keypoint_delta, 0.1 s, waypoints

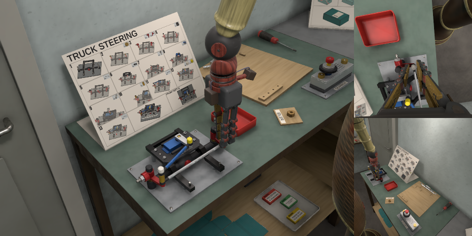R 79 662 771, 1 100 0, 52 -1 -86, 22. Base. Camera 1621, -4 61 79, 100 7 0

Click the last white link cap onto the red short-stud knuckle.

R500499499498500504502500496 B501500500
